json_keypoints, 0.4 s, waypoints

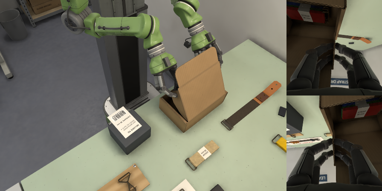R 434 -120 154, 73 -4 -68, 10 99 5, 0, tips 19 -9 145, 18 5 144, -18 6 145, -18 -8 145. L 435 83 157, 74 3 -68, -9 99 -5, 0, tips 18 6 146, 18 -7 145, -18 -8 146, -18 5 146. Base. Camera 741 -480 785, -47 34 -81, 60 80 -1
{"right": {"points": [346.4, -115.2, 235.7, 433.3, -129.9, 153.7, 435.3, -110.0, 154.7], "thumb": [18.6, -8.7, 144.7], "index": [18.4, 4.8, 143.8], "middle": [-18.4, 5.7, 144.5], "ring": [-18.4, -7.6, 144.7]}, "left": {"points": [346.3, 79.0, 238.1, 433.7, 92.9, 156.4, 435.5, 73.0, 157.4], "thumb": [18.5, 6.3, 145.9], "index": [18.4, -6.7, 145.1], "middle": [-18.4, -7.9, 145.8], "ring": [-18.4, 5.2, 145.8]}, "base": [0.0, 0.0, 0.000]}

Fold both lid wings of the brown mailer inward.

{"right": {"points": [306.6, -118.5, 174.6, 414.8, -131.4, 123.3, 415.7, -111.4, 124.2], "thumb": [18.6, -2.7, 142.2], "index": [18.4, -3.3, 140.8], "middle": [-18.4, -4.1, 139.6], "ring": [-18.4, 2.6, 140.2]}, "left": {"points": [307.5, 83.3, 175.5, 416.0, 95.1, 124.7, 416.7, 75.1, 125.4], "thumb": [18.5, -9.9, 137.4], "index": [18.4, 12.6, 134.4], "middle": [-18.4, 14.6, 133.3], "ring": [-18.4, -15.9, 133.8]}, "base": [0.1, -0.1, 0.000]}
